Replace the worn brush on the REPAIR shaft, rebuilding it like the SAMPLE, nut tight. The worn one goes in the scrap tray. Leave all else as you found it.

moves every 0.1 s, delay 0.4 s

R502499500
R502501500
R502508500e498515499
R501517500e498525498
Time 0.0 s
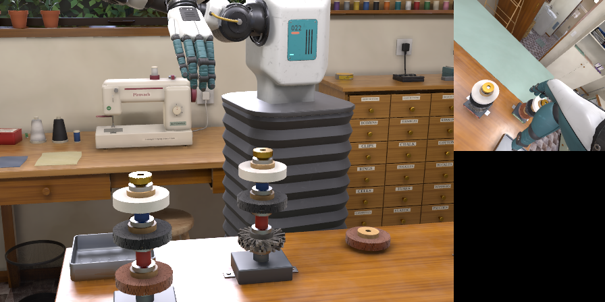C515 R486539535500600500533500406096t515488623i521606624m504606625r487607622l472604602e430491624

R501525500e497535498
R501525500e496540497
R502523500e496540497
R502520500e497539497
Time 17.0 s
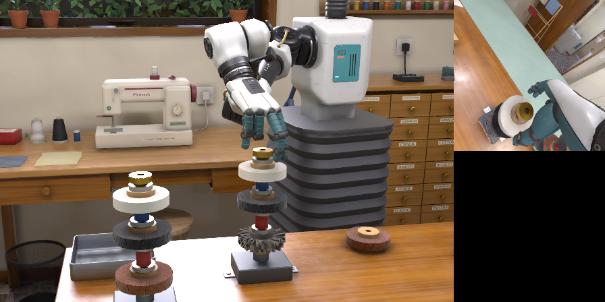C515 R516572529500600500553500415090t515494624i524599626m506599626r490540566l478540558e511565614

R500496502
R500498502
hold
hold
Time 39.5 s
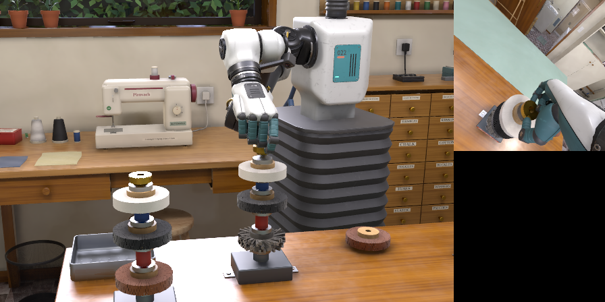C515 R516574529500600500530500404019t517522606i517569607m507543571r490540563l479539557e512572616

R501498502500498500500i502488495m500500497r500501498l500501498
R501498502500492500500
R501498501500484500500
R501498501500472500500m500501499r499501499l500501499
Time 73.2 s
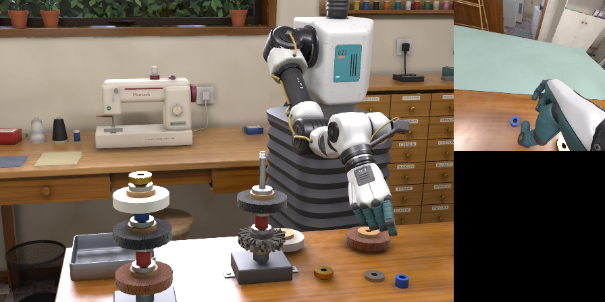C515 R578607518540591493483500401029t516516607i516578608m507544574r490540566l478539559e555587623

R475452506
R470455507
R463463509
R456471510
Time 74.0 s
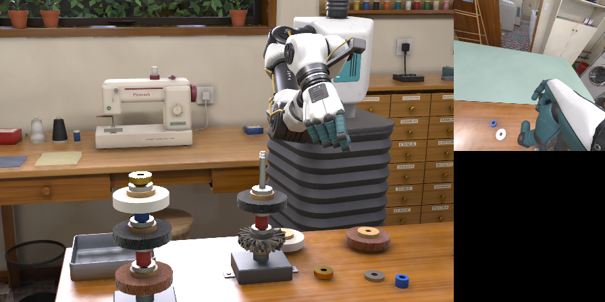C515 R554569522540591493483500401029t516516607i516578608m507544574r490540566l478539560e539576613

R453505511
R461515509
R476525506
R490531503
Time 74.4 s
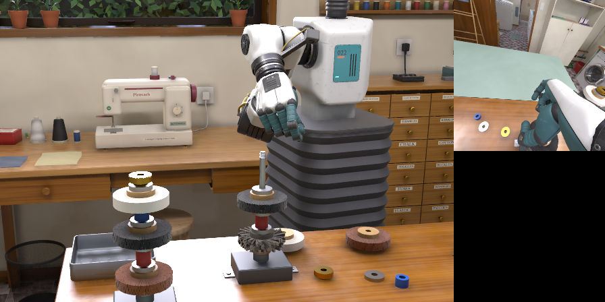C515 R532566526540591493483500401029t516516607i516578608m507544574r490540566l478539560e519575615

R499535502
R502535501
R502531501
R501524502
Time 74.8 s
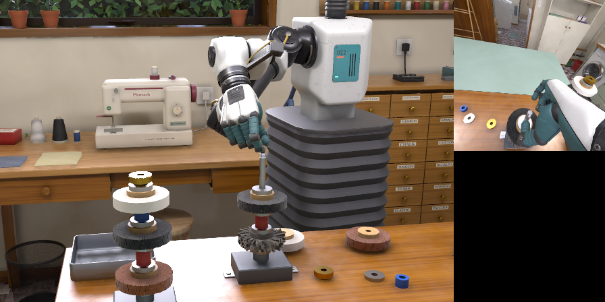C515 R517575529540591493484500401029t516516607i516578608m507544574r490540566l478539560e502575623

R500517502
R500512501
R501506501
hold
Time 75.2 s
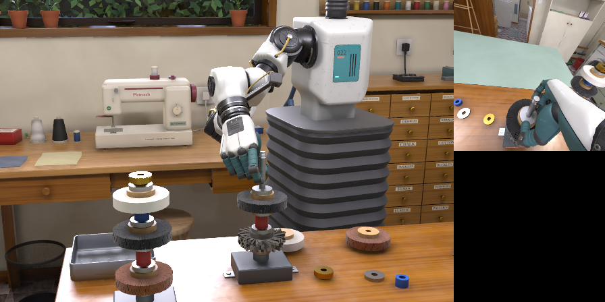C515 R517589529540591493484500401029t516516607i516578608m507544574r490540566l478539560e499581629

hold
Rt501506499i501494500
Ri501490500
Rt500505499i500495500
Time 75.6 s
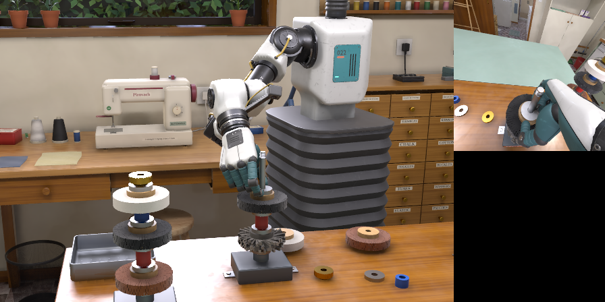C515 R517595529540591493484500401029t516516607i516578608m507544574r490540566l478539560e499584631

Rt500501500i500500499
Rt500502499i501496498r500500499l501500499
Rt500507498i501491497m500500497r500500497l501500497
Rt500511497i502487496
Ri502489496m500500497r500500497l501500497
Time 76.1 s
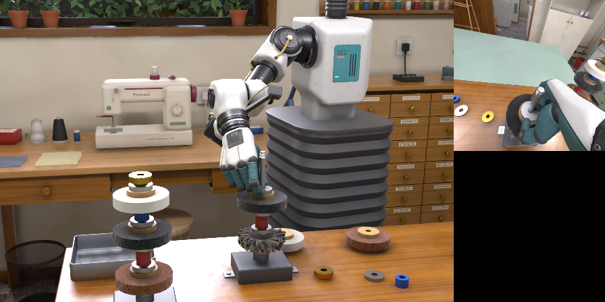C515 R517594529540591493484500401021t517521607i517571608m507544574r490540566l478539560e499584631

Rt501513496i502487495m500500497r500500497l501500498
Rm500500497l501500498
Rm500500497r500500497l500500498
Rm500500497l500500498
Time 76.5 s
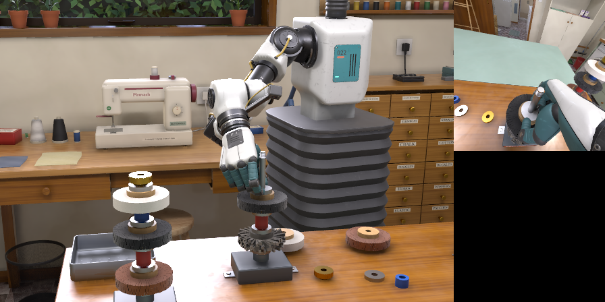C515 R517594529540591493483500401021t517521606i517570607m507544571r490540564l479539557e499584631

hold
Ri502487495m500500497r500501497l500501498
R501499501
hold
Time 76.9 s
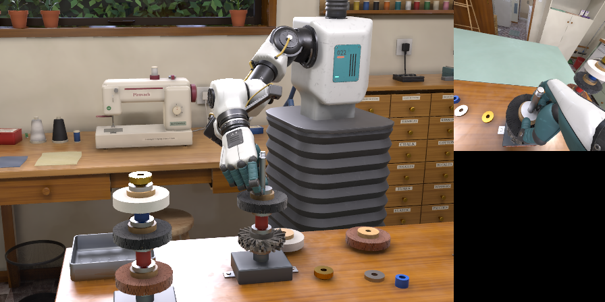C515 R517594529540591493484500401020t517521607i517570607m507544567r490540560l479539554e499584631

Rm500501498r500501499l500501499
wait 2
R501490502r499501499l500501499
R501481502
R501473501
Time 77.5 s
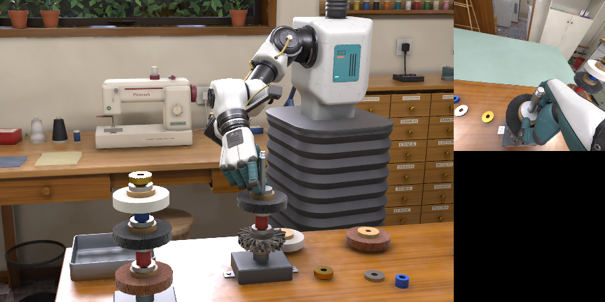C515 R517594529540591493484500401021t518521607i517570608m507544563r490541557l478541552e499584631

R501469501
R501467502
R501467502
R501468501
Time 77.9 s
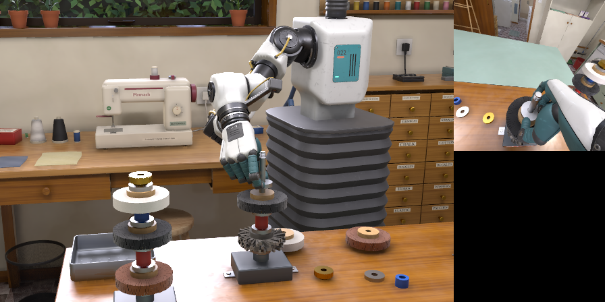C515 R517590529540591493483500401021t518521607i517570608m507545562r490542556l478542551e499583630

R503467502
R511469506
R522473510500499500500
R536482516500497500500
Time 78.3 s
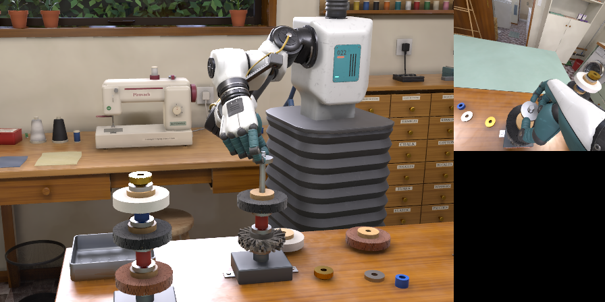C515 R517577529540591493483500401021t518522607i517570608m507545562r490542556l478542551e500578626

R548491520500497500500
R552498522500497500500
R552501522500496500500
R548510522500496500500
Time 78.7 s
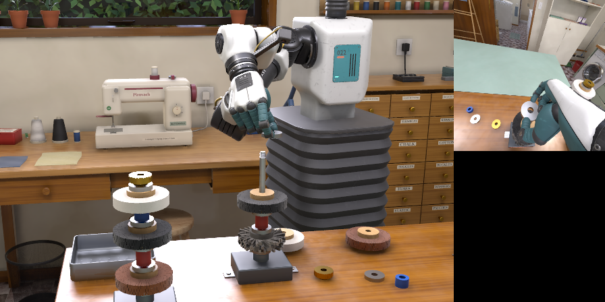C515 R523566532540591493484500401021t518522607i517570608m507545562r490542556l478542551e504574621

R544521520500496500500
R533535515501496500500
R521545509501496500500
R512552505500496500500
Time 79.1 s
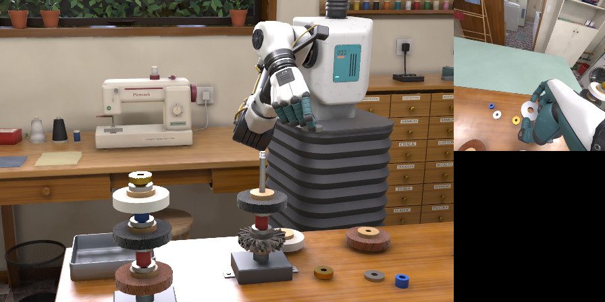C515 R545566541540591495489499401021t518522607i517570608m507545562r490542556l478542551e517581620

R506553503500496500500
R504554503500496499500
R503553503500497499500
R503552502499497500500
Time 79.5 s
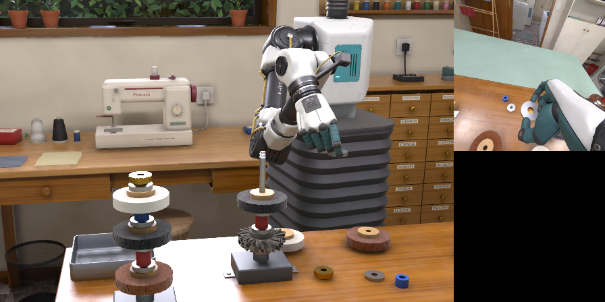C515 R557583546540592498495500400021t518522607i517570608m507545562r490542556l478542551e527593627

R504553502499497500500
R504552502500497500500
R503549502
R502541502
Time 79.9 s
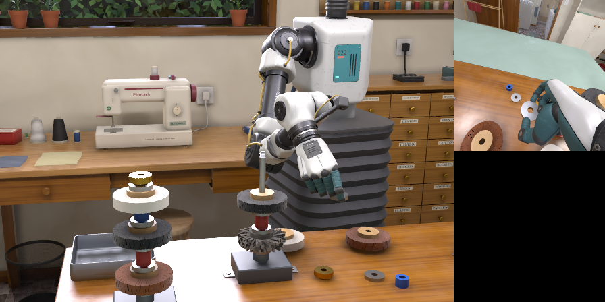C515 R559606547541591500500500400021t518522607i517570608m507545562r490542556l478542551e525603638

R501534502
R500522501
R500513501
R501504501
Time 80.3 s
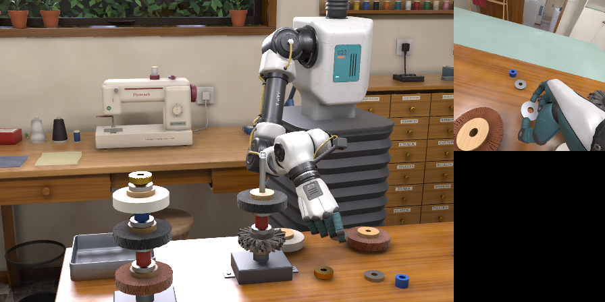C515 R560629547541591502504501400021t518522607i517570608m507545562r490542556l478542551e526608646

R501500501
hold
hold
hold
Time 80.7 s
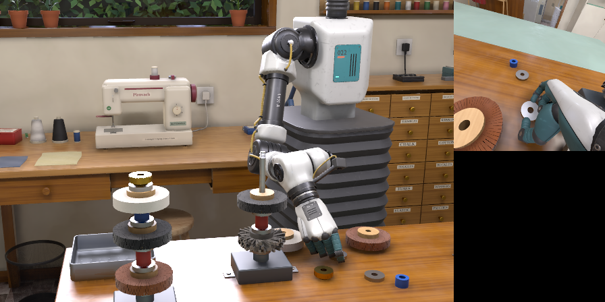C515 R560638547541591502504500400021t518522607i517570608m507545562r490542556l478542551e528610649

Rt500510497i502490497
Rt500503499i501496499
Rt500499500i500501500
Rt500496500i499503500
Rt499495500i499505499
Rt498494501i499507500m500499505r500500503l500498504
Rt499497500i500505500m500499506r500499504l500499503
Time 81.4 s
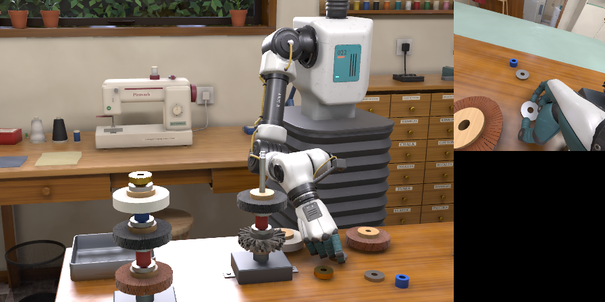C515 R560638547541591502504500400021t517521607i517570608m507545562r490542556l478542551e528610649

Ri500502500m500500506r500500505l501498506
R501497501t500501500m499500506r500500504l501500503
R501487501t500501500m499500506r500500504l500500503
R501476501t499498502i499502503r500500502l500500502
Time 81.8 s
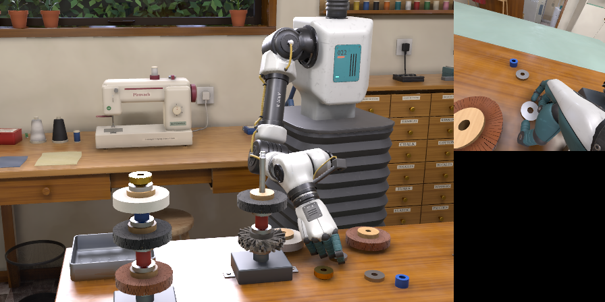C515 R560638547541591502504500400028t517516607i516576607m507544564r490542557l478541551e528610649

R500465501m500500502r500500502
R500459501
R499453501500501500500r500499501l501500501
R498449500500502500500r500499501
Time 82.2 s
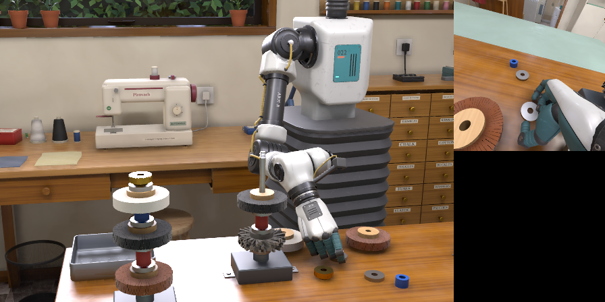C515 R560636547541591502504500400030t516516607i516578607m506544572r490542563l478540557e528609649

R498448500500503500500
R498447500500503500500r500499501l500499501
R498447501500503500500
R498447501500502500500
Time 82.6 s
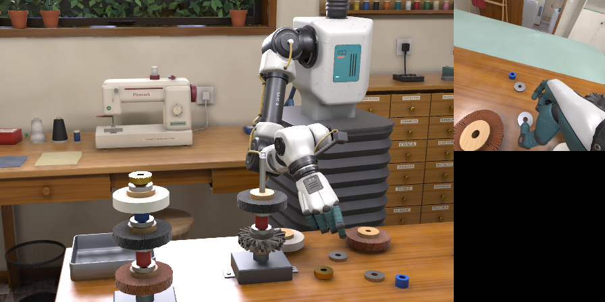C515 R560620547541591501503500400033t515513609i515580610m506544574r490542565l478540558e526607645

R497448500500503500500
R495448499500503500500
R489451496500503501500
R481454493500504500500
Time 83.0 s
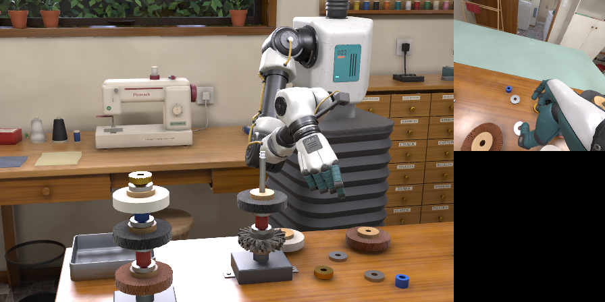C515 R559598547541591499498500400033t515513609i515580610m506544574r490540566l478539560e526601636

R470464489500504500500
R462475486500504500500
R456487483500503500500
R454494482500503500500
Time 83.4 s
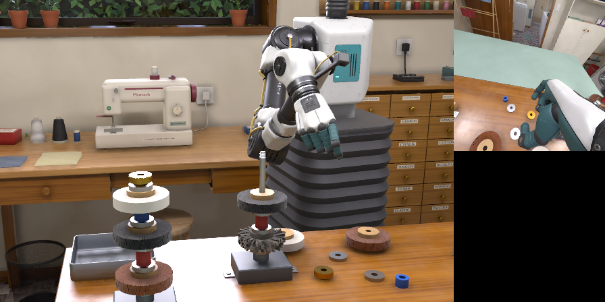C515 R556577546541591497494500400033t515513609i515580610m506544574r490540566l478539560e526592626

R454498482500503500500
R456501483499503500500
R463510486499503500500
R473520490
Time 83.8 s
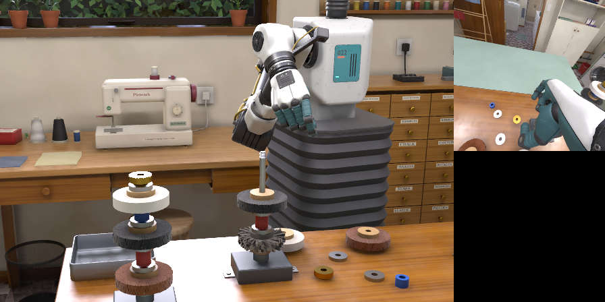C515 R540566539541591495488500401033t515513609i515580610m506544574r490540566l478539560e514581621

R486530495
R496536499
R501538501
R501537502
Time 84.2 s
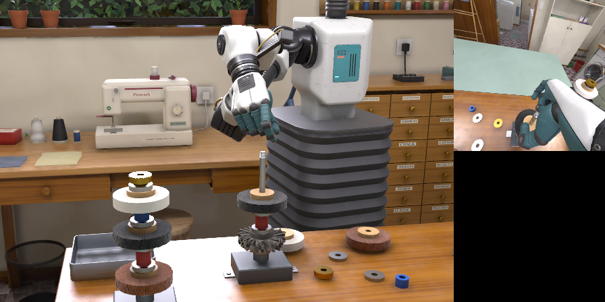C515 R521568531541591494484500401033t515513609i515580610m506544574r490540566l478539560e503575622

R501532502
R501524502
R501516501
R501510501
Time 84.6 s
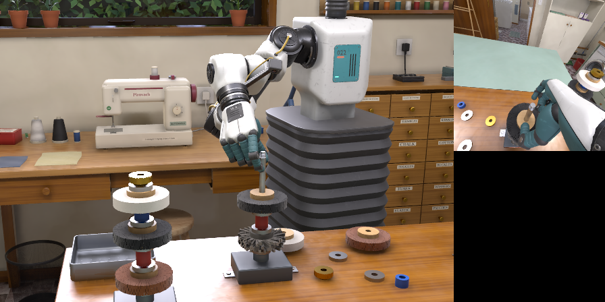C515 R517583529541591494484500401033t515513609i515580610m506544574r490540566l478539560e499579627

R501504501
hold
hold
Rt501505498i501495498
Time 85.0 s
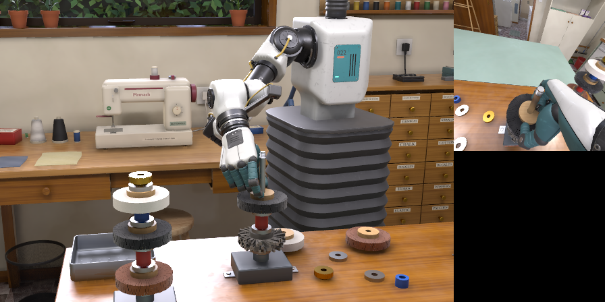C515 R517595529541591493484500401033t515513609i515580610m506544574r490540566l478539560e499584631

Ri501495497
hold
Ri500500499
Rt500506499i501495499m500500499r500500499l501500499
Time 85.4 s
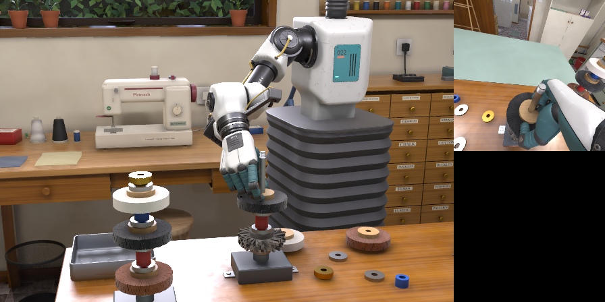C515 R518596529541591493484500401033t516514609i515580610m506544574r490540566l478539560e499584632

Rt500512497i502489496m500500497r500500497l501500497
Rt500515496i502485495
Rm500500497r500500497l501500497
Rt501515496i502485495m500500497r500500497l501501497
Rm500500497
Rm500500497r500500497l500500498
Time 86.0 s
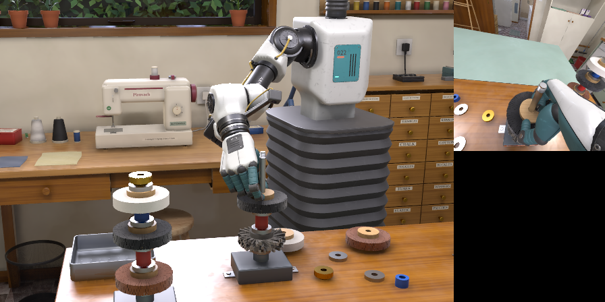C515 R518597529541591493484500401025t517519607i517575607m506544572r490540564l479539558e499584632

R501496502m500500497r500501497l500500498
R501488502
R500479501m500500497r500501498l500501498
R500471501
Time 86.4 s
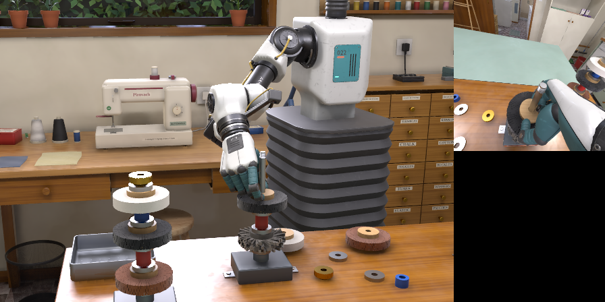C515 R518597529541591493484500401025t517519607i516575607m506544568r490540561l479540555e499584632

R501467501
R501464501m500501498r500501499l500501499
R501464502
R501465502
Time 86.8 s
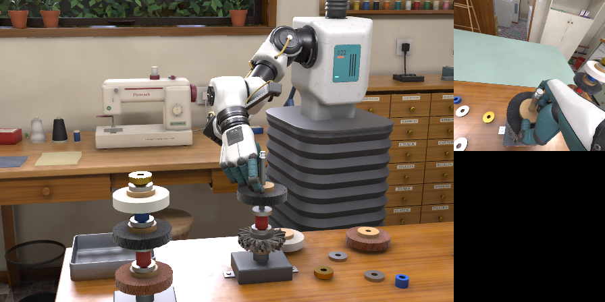C515 R517592529541591493484500401025t517519607i516575607m506544565r490541558l479540552e499583631

R501466502r499501499
R501466501
R502466501
R510468502500499501500
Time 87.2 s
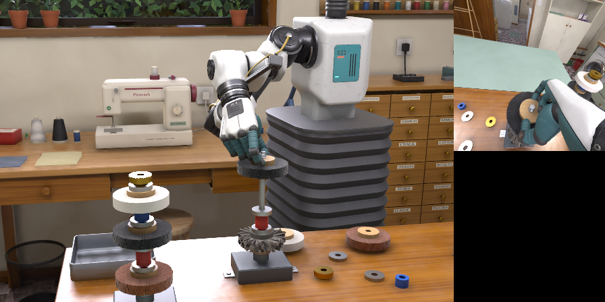C515 R517578529541591493484500401025t517519607i516575608m506545563r490542557l478541551e500578626

R521472503500498501500
R536482503500496500500
R547491504500495500500
R553497504500494500500
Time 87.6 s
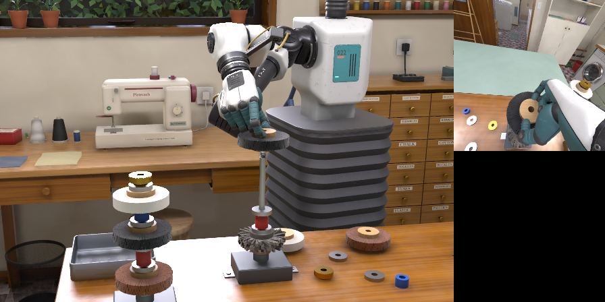C515 R518564529541591493484500401025t517519607i516575608m506545563r490542556l478541551e503572621

R553498504500494500500
R552502504500494500500
R551508504500493500500
R547516504500493500500
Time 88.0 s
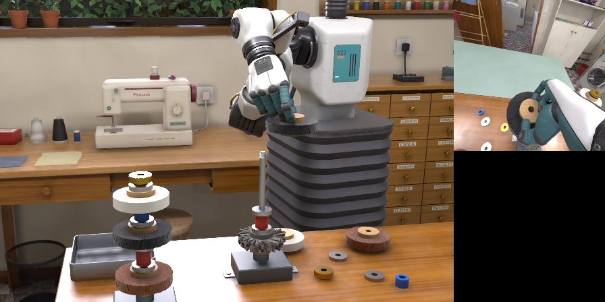C515 R534558530541591496490500401025t517519607i516575608m506545563r489542556l478541551e515571615

R543525504500494500500
R537533504500495500500
R533537503499495500500
R530540503499494500500
